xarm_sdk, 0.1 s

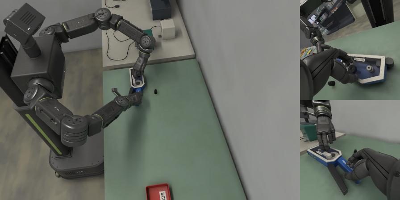R 485 -98 45, -10 63 -77, 97 22 5, 21, tips 13 22 105, 20 56 105, 5 56 105, -9 33 56, -18 33 50. L 524 49 54, -1 0 -100, 65 76 0, 36, tips 13 -15 104, 20 -64 105, 5 -64 105, -8 -34 56, -18 -33 50. Base. Camera 538 -912 1080, 2 60 -80, 99 -12 -6
right.set_servo_cartesian([484.5, -97.9, 45.0, 176.3, -39.5, 105.0])
right.set_gripper_position(224)
right.move_thumb(12.6, 22.2, 104.6)
right.move_index(19.6, 56.2, 105.4)
right.move_middle(5.4, 56.0, 105.0)
right.move_ring(-8.9, 33.5, 55.6)
right.move_little(-18.2, 32.9, 50.5)
left.set_servo_cartesian([524.0, 49.2, 54.0, -180.0, -0.4, 139.8])
left.set_gripper_position(384)
left.move_thumb(12.7, -14.8, 104.3)
left.move_index(19.6, -63.8, 105.1)
left.move_middle(5.4, -63.8, 105.0)
left.move_ring(-8.2, -33.9, 55.8)
left.move_little(-18.1, -32.8, 50.3)
base.move(0.0, 0.0, 0.0)

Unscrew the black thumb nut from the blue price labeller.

right.set_servo_cartesian([484.2, -97.9, 42.5, 176.4, -39.5, 104.9])
right.set_gripper_position(227)
right.move_thumb(12.7, 22.3, 104.6)
right.move_middle(5.2, 56.5, 105.4)
right.move_ring(-9.0, 33.6, 55.6)
right.move_little(-17.8, 32.7, 50.2)
left.set_servo_cartesian([524.4, 49.2, 52.4, -180.0, -0.3, 139.8])
left.set_gripper_position(385)
left.move_thumb(12.8, -15.5, 104.4)
left.move_index(20.1, -63.8, 105.1)
left.move_middle(5.4, -64.2, 105.1)
left.move_ring(-8.3, -33.9, 56.1)
left.move_little(-17.9, -33.2, 50.2)
base.move(-0.1, 0.0, 0.0)
